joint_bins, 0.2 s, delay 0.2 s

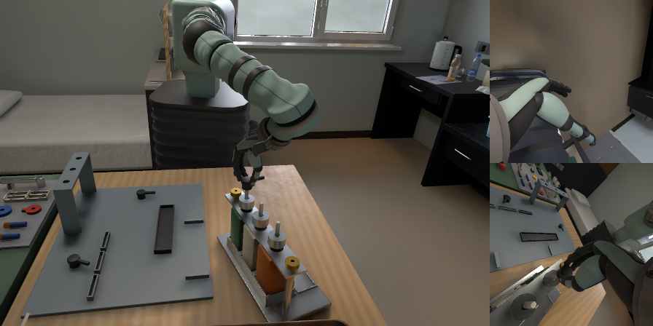R joints 32 94 -57 47 -121 144 -52, 204 -678 1092, 0 -1 -100, -71 70 -1, 17, tips 13 25 104, 20 55 105, 5 55 104. L joints -48 27 -19 103 98 -8 71, 145 240 811, 82 -57 -10, -7 -27 96, 81, tips 13 10 103, 18 -89 104, 3 -90 105. Torso joints 395. Base. Camera 246 -1308 1469, -7 88 -47, 99 10 4

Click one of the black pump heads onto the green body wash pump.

131 123 125 120 125 128 124 5 129 132 125 128 126 127 128 126 127 128 129 126 128 125 130 130 255 128 128 128 128 128 128 128 128 128 128 128 128 128
